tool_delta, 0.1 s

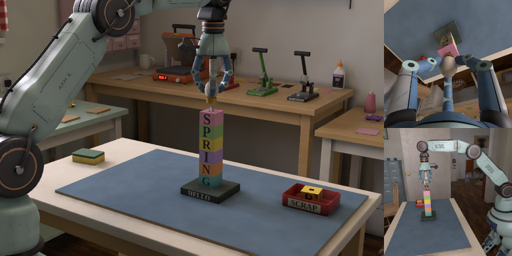R 55 275 1389, -1 100 0, 1 0 100, 31, tips 0 -23 145, 21 11 145, -20 12 145. Base. Camera 586, 0 27 96, 100 -1 0

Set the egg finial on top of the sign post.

R499503503500500498485t500519491i477485487m524486486 B500500500
